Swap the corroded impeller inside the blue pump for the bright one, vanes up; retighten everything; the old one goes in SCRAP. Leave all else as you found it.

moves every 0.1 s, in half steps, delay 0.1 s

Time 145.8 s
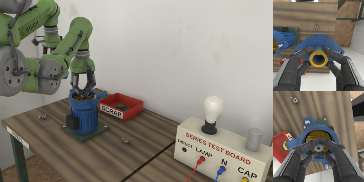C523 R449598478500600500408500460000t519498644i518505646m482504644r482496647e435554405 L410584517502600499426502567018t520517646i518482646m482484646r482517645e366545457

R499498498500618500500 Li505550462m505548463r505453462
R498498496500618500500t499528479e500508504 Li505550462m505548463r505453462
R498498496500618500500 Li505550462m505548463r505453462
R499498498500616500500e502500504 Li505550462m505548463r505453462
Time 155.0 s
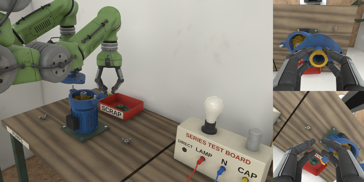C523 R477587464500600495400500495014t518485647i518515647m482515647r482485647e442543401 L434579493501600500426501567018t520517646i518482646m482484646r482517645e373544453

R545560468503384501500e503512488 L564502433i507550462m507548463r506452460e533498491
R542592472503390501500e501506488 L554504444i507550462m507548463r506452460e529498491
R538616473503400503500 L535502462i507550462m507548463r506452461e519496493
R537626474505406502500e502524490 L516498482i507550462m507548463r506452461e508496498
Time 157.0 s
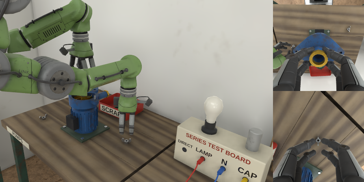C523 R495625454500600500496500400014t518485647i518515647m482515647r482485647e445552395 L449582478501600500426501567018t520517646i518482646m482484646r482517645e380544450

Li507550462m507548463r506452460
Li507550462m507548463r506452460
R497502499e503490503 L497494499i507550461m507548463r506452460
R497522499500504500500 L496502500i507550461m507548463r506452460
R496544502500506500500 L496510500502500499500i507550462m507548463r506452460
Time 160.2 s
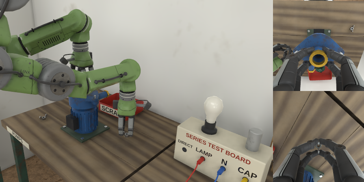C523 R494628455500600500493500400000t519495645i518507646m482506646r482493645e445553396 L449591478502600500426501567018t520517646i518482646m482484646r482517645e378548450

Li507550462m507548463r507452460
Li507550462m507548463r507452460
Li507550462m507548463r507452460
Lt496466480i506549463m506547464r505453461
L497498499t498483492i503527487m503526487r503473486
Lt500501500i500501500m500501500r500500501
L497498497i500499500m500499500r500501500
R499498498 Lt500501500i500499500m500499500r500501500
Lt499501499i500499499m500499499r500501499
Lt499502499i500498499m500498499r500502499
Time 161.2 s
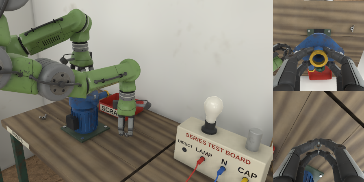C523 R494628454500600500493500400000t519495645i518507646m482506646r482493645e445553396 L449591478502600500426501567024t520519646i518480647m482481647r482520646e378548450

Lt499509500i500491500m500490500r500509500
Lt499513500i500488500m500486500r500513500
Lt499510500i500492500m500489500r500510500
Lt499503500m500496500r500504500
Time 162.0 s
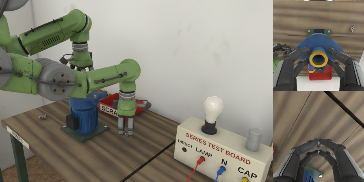C523 R494628454500600500493500400000t519495645i518507646m482506646r482493645e445553396 L449591478502600500426501567046t518531646i518469646m482469646r482532646e378548450

L476442509t500495500i500505500m500506500r500495500
L436452523500498500500t500489500i500511500m500511500r500489500e463482497
Ri500453457 L401470535500498500500t500489500i500511500m500512500r500489500e438504489
Re501500502 L382484541501498497500t500490500i500511500m500511500r500489500e427522485
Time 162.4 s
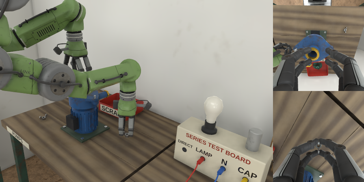C523 R494628454500600500493500400000t519495645i518507646m482506646r482493645e445553396 L441581481502600500425501566032t518523646i518475646m482476647r482525646e375543449

L377502544502498499500t500496499i500507498m500507498r500494498
L378514546t500484493i500525489m500525489r500476490
L394544538501498506500t500498501i500502501m500502501r500498501
L419580529497498508500t500494498i500509497m500510496r500490497
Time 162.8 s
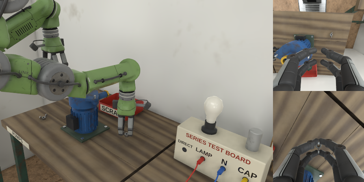C523 R494628454500600500493500400000t519495645i518507646m482506646r482493645e445553396 L417582490504600501425502566001t518510643i518493641m482493642r482508642e360548445

Re501498502 L439608522t500484492i500521488m500523487r500477488e469544477
L453618517t500504502i500493503m500493503r500506503
L456622514
L458620513t500508504m500489504
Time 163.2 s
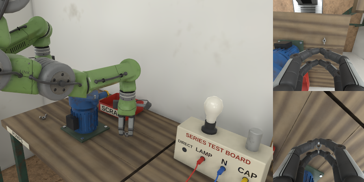C523 R494628455500600500493500400000t519495645i518507646m482506646r482493645e445553396 L405604494501600499424501565001t518510644i518493643m482493644r482509644e354557440

L463604511m500495502
L473580508503498501500
L483548506
L492520502
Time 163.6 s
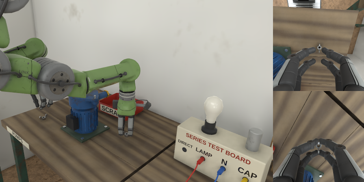C523 R494628454501600500493500400000t519495645i518507646m482506646r482493645e445553396 L399623497500600500424500564015t518516647i518485646m482485647r482515647e351566437

L497504499
hold
hold
hold
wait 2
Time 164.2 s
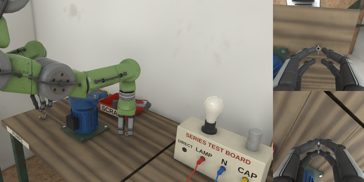C523 R494628454500600500493500400000t519495645i518507646m482506646r482493645e445553396 L398625497500600500423500564015t518516647i518485646m482485647r482515647e350567436

L502500499
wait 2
L499502498
L498522496500502500500
L496544495500504500500
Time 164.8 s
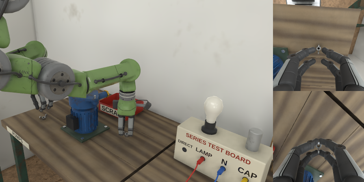C523 R494628454500600500493500400000t519495645i518507646m482506646r482493645e445553396 L398625497500600500423500564015t518516647i518485646m482485647r482515647e351567436

L496554495
L499546498
L499528498
hold
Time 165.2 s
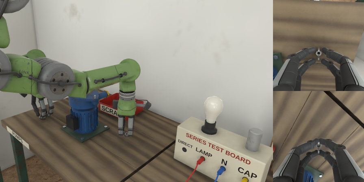C523 R494628454500600500493500400000t519495645i518507646m482506646r482493645e445553396 L398635496500600500425500566015t518516647i518485646m482485647r482515647e350569436

hold
Rt499532476i501452456m501454459r501545461 Lt500496500i500503500m500504500r500497500
Lt500494500i500505500m500506500r500495500
Lt500494500m500506500r500495500
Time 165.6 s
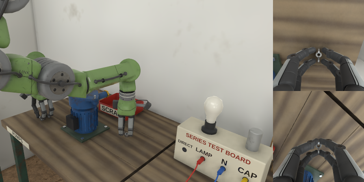C523 R494628454500600500493500400000t519495645i518507646m482506646r482493645e445553396 L398636496500600500425500566015t518516647i518485647m482485647r482515647e350569436

Lt500494500i500505500m500506500r500495500
Lt500494500i500505500m500506500r500495500
Li500505500r500495500
Lt500493496i500511495m500511494r500489495
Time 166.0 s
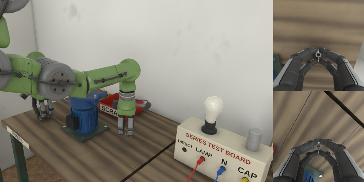C523 R494628454500600500493500400000t518494645i518507646m482506646r482493645e445553396 L398636496500600500425500566002t518508647i518490647m482492648r482510647e350569436

Lt500479487i500531481m500531480r500470481
Lt500467475i500544463m500545461r500456463
Lt500465473i500547459m500547457r500453459
Lr500454460
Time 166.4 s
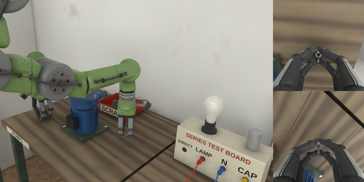C523 R494628454500600500493500400000t518494645i518507646m482506646r482493645e445553396 L398636496500600500425500566000t518506646i518492646m482494646r482507646e350569436

Lt500467475r500455461
L499496498
L499486498
L499474498
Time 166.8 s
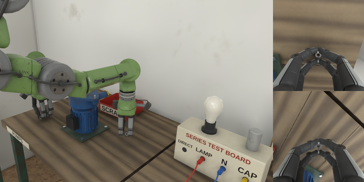C523 R494628454500600500493500400000t518494645i518507646m482506646r482493645e445553396 L398635496500600500425500566000t518505645i518492646m482494646r482507645e350569436

L497464499
L497464499
L499476498
hold
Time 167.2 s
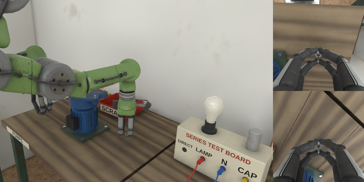C523 R494628454500600500493500400000t518494645i518507646m482506646r482493645e445553396 L398629496500600500425500566000t518505645i518492646m482494646r482507645e350568436

L499498498
hold
hold
R490472502 L509470496
R480440505500498500500 L520438495500502500500
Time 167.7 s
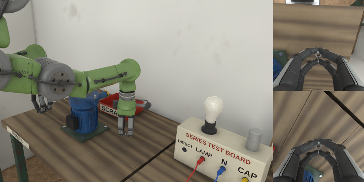C523 R494628454500600500493500400000t518494645i518507646m482506646r482493645e445553396 L398628496500600500425500566000t518505645i518492646m482494646r482507645e350568436

R471408509500496500500 L532406494500506500500
R467392509500494500500e488480497 L538390491500506500500
R464380512501494502500e492488502 L542380491500506500500e514468516
R462380513499494503500 L545380492498506501500
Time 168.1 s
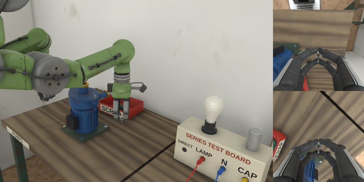C523 R488609456501600501496501400000t518494645i518507646m482506646r482493645e442548394 L405609495500600501427500568000t518505645i518492646m482494646r482507645e353562439

R457384516498494501500e498488514 L556386492498508501500
R446394521498492501500e497492517 L567396489498510501500e528458522
R421436530499490503500e487498515 L587438484498512501500
R404480536499486503500 L604480482498514501500
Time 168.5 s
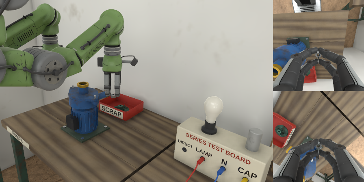C523 R479587460501600501501501400000t518494645i518507646m482506646r482493645e441546396 L417587493501600501431500572000t518505645i518492646m482494646r482507645e360552446

R411506532499486503500 L595504482498514501500
R434512524499490503500 L570510485499510498500
R461506511 L538506491501506497500
hold
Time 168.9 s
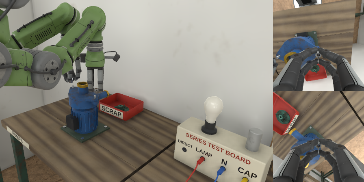C523 R463588466500600500509500400000t518494645i518507646m482506646r482493645e437547397 L435587491499600500437500578000t518505645i518492646m482494646r482507645e373549452

hold
L497500497
R499500498 Li500547458
hold
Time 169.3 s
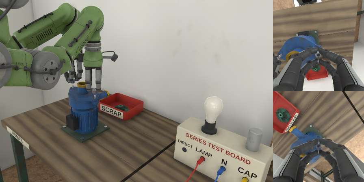C523 R462587466500600500509500400000t518494645i518507646m482506646r482493645e437547397 L436587490500600500438500578000t518505645i518492646m482494646r482507645e374550452

hold
hold
hold
hold
hold
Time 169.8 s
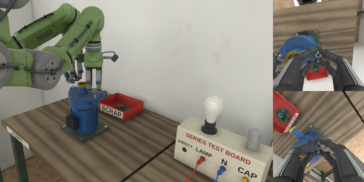C523 R462588466499600500509500400000t518494645i518507646m482506646r482493645e437547397 L436587491500600500438500578000t518505645i518492646m482494646r482507645e374550452

L497500497
hold
hold
hold
R500508500 L500506500
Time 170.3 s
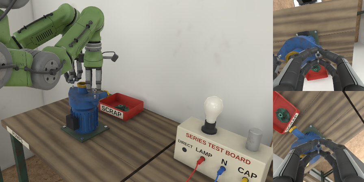C523 R462588466499600500509500400000t518494645i518507646m482506646r482493645e437547397 L435588490500600500438500578000t518505645i518492646m482494646r482507645e373550452

R500516500501498497500 L500516500
R500522500 L500520500
R499520498 L499518498
R499512498 L499512498
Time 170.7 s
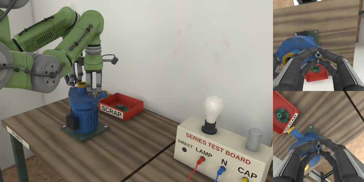C523 R462591467500600500509500400000t518495645i518507646m482506646r482493645e437549397 L436591491500600500438500578000t518505645i518492646m482494646r482507645e373552452

hold
hold
hold
R500500500501546502500 L499500498500548500500e497492499
R500500500501594502500 L499500498500596500500e495482498
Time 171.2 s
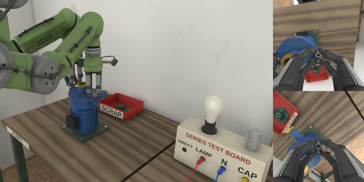C523 R462592466501600500509500400000t518494645i518507646m482506646r482493645e437550397 L436592491500600500438500578000t518505645i518492646m482494646r482507645e373553452

R502500499500618500500e501506502 L499500498500620500500e497482497
R501500497500620500500e500502500 L497498499500620500500e497494499
R501498497502618499500e499498498 L497498499502622499500e500498500
R501498497502618499500t501526484i500460470m500462472r500537474e500502500 L497498499502622499500t500474483i500539471m500539471r500463473e500500500
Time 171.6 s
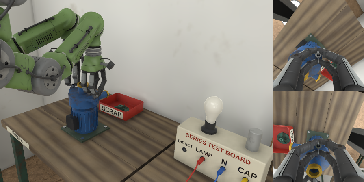C523 R462592467500600500441500419000t518494645i518507646m482506646r482493645e437551397 L436592490500600499507501600000t518505645i518492646m482494646r482507645e373550452

R501498497500620500500t500509496i500484493m500485493r500514494e500498500 L497498499502624499500t500491496i500516493m500515493r500486494e500498500
R501498497500620500500t500499500i500500501m500500501r500500501 L497498499502622499500t500501500i500500501m500500501r500500501e500500500
R500498496500620500500t500499500i500501500m500501500r500499500e501500502 L498498501502622499500t500501500i500499500m500499500r500501500
R498498496500620500500t500502499i500499499m500498499r500501499e499496498 L498498501500622500500t500499499i500501499m500501499r500499499
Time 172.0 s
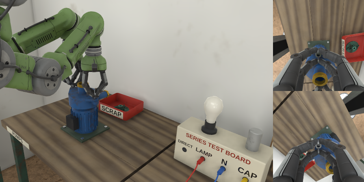C523 R462592467500600500401500489000t518492646i518507647m482508647r482492647e437552398 L436592490500600500580500560000t518506646i518491647m482493647r482508647e372550451

R499500498500618500500t500502499i500500499m500498499r500501499e499492498 L498498501500622500500t500499499i500501499m500501499r500499499
R499496498500606500500t500499499i500503499m500501499r500497499e500492500 L499496498500612500500t500503500i500499499m500497499r500501499e503510503
R499480498500554500500t500498498m500501498 L497480499502556499500t500504500i500499499r500502499
R499468498502490499500t500498499 L497466499500490500500
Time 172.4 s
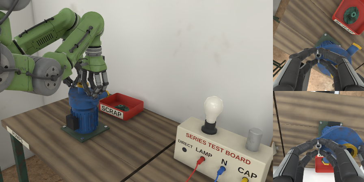C523 R462592467500600500418500558002t518491646i518509646m482509647r482491646e437551397 L436592490500600500599500490002t518507646i518488647m482492647r482510647e373553452

R497474497500432500500r500499500 L497474499500432500500i500500499
R497488497500398500500i500501501m500502501r500499501 L499488498500398500500t500501500i500501500m500498500
R499498498500382500500t500499501i500502501r500499501e500490500 L499498498500382500500t500502501i500500501m500498501r500501501
R499500498500380500500m500502501r500499501 L499500498500380500500
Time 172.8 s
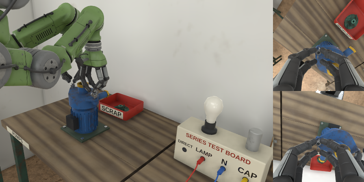C523 R462587466500600500406500535007t518489645i518511646m482510645r482489646e437546397 L435587490500600500599500514007t518511646i518488646m482489646r482512646e373548452

R500500500500380500500r500499500e501498502 L499500498500380500500e497488499
R499500498500378500500m500501500e501502502 L499500498500380500500t500501500i500499500e500500500
R499498498500380500500e501504502 L499498498500380500500e503500501
R499496498500380500500e500500500 L499498498500380500500e503498501
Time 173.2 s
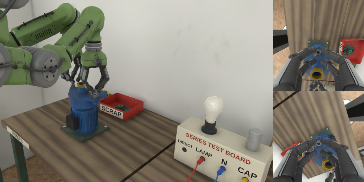C523 R462587466500600500407500463009t518488646i518513647m482512646r482488646e437545397 L436587490500600500563500578009t518512647i518488647m482487647r482513647e372545451

R497498499500380500500e500500500 L497498499500380500500e503500501
R499500498500378500500e500500500 L497498499500378500500e503502501
R499500498500378500500e500502500 L499498498500378500500e503500501
R499498498502380499500e500502500 L499500498500380500500e503500501
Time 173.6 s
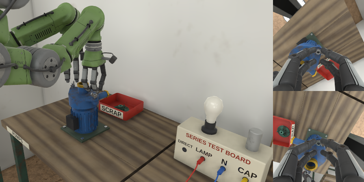C523 R462587466500600500477500403009t518488646i518513647m482513646r482487646e437545397 L435587491500600500473500596010t518513646i518487647m482487647r482513647e372545451

R499498498502380499500e500502500 L499500498500380500500e503498501
R499502498500384500500e500502500 L497502499500384500500e501500502
R497516499500408500500 L499516498500408500500
R497528499500446500500t501501500i500498500m500498500r500502500 L499530498500446500500t500498500i500502500m500502500r500498500
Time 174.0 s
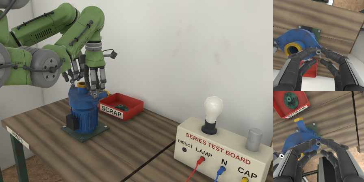C523 R463587466500600500557500418009t518488646i518513647m482513646r482487646e437546397 L436587491500600500410500544010t518513646i518487647m482487647r482513647e372545451

R499524498500514500500t501504498i500492497m500492497r500507497 L498524496500514500500t500495498i500507497m500508497r500493497
R499510498502576499500t500501500i500498500m500499500r500501500 L499508498500576500500t500499500i500502500m500501500r500498500
R499500498502610499500t500505498i500492497m500492497r500507497 L499500498500610500500t500496498i500508497m500507497r500492497
R497498499500618500500t500511496i500485493m500484493r500514494 L499498498500618500500t500491496i500515493m500513494r500484493
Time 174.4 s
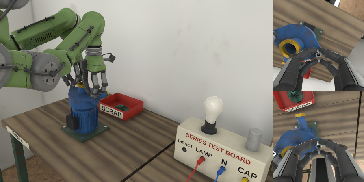C523 R463592467500600500557500418003t519489645i518508645m482510646r482491645e437549396 L436592490500600500411500545004t518510645i518489646m482492645r482511646e372547451

R499500498500618500500t500515493i500480489m500477488r500520489e502506504 L499500498500618500500t500501501i500500501m500497501r500500501
R497500499500618500500t500512494i500484491m500481490r500516492 L497498499500618500500t500504502i500497501m500495502r500502501e501502502
R497498499500618500500t500508496i500487494m500485493r500511495e500498500 L497498499500618500500t500504502i500497501m500494502
R499498498500618500500t500506497i500490495m500488494r500509496e501494502 L497500499500618500500t500502501i500499501m500497501r500501500e501500502
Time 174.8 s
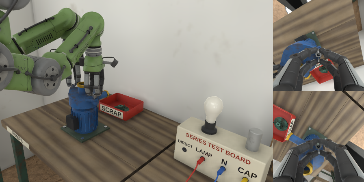C523 R462592466500600500478500403000t518491645i518506644m482508645r482494644e437551397 L436591490500600500472500596004t518510646i518489646m482491646r482511647e373550451

R499498498500618500500t500505498i500492497m500490496r500507497 L499500498500618500500m500499500e501500502
R498498501500618500500i500493497m500491496e501500502 L497500499500618500500m500501500
R500498500500616500500t500505498r500506497e501494502 L497502499500618500500t500499500i500503499e500502500
R499498498500616500500i500494497m500491496r500506498 L500498500500618500500r500498499
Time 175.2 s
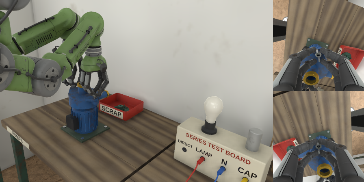C523 R462592466500600500413500451000t518491645i518507645m482509646r482493644e437552397 L435592490500600500552500585009t518512647i518486648m482488647r482513647e373551451

R500500500500618500500m500492496r500505498e501504502 L499498498500618500500i500504498r500497499e500504500
R500500500502618499500t500503499i500496498m500494498r500504499e499498498 L499500498499616498500t500502500i500502498m500498500r500499499
R499498498502618499500t500501499i500498499m500498499r500501499 L499498498499618498500
R499500498500610500500t500499500i500501500m500501500r500499500e500502500 L500498500502610499500
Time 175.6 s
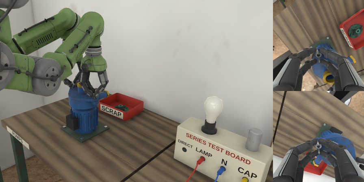C523 R462592466500600500405500531000t519491645i518507645m482509645r482493645e437551397 L435592490500600500598500519008t518511647i518487647m482489647r482513647e373552452

R500500500501572502500t500499500 L500498500502572499500
hold
R499498498500506500500
L499498498500500500500i500503499
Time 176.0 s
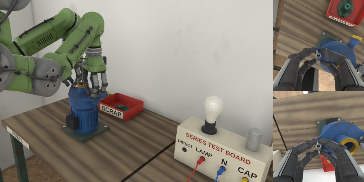C523 R462592467500600501433500574003t518488646i518508645m482511646r482492645e437552397 L436592490500600500594500467011t518513647i518486647m482487647r482514647e374555452

Lr500498499
R499496498500496500500m500498499 L499496498500496500500
R499482498500480500500t500501499 L499482498500480500500
R499470498500458500500 L499470498500460500500
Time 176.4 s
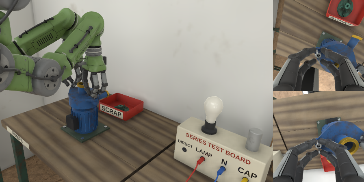C523 R462592466500600500433500574003t518488646i518508645m482512646r482492645e437551397 L436592490500600500595500468011t518513647i518486647m482487647r482513646e374555452

R497474497500426500500t500501500 L497474497500426500500i500503499r500499500
R497488497500398500500t500500501i500502501m500501501r500498501e499486498 L497488497500398500500i500499500r500501501e494460496
R497498499500384500500t500499501i500504501m500502501r500497501 L497498499500384500500
R499500498500380500500t500498501m500502501r500496501 L500500500500380500500i500498501
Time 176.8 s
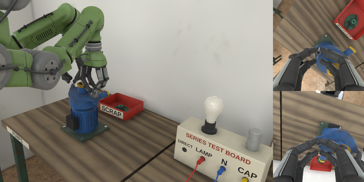C523 R462587466500600500406500535003t518489645i518508645m482510645r482492645e437547397 L435587490500600500599500515008t518513647i518489646m482487647r482512646e373548452

R499502498500380500500i500503501r500497501e499494498 L499502498500380500500e497490499
R499498498500380500500e501502502 L499498498500380500500e500498500
R499498498500380500500r500498501 L499498498500380500500e503506501
R499498498502378499500m500501500e500498500 L499498498500380500500e503500501
